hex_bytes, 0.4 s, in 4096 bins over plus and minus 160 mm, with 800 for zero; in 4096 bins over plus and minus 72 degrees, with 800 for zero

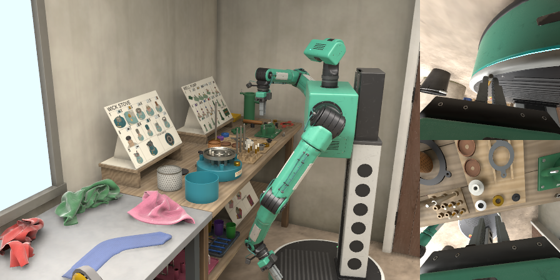R 288 581 2353, 1 100 -1, 45 1 89, 22. L 337 1281 1853, 58 74 -34, 50 1 87, 9. Base. Camera 1570, 0 30 95, 100 0 0

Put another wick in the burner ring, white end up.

800800800800800800CCC76E80379A800800800F0A800800800
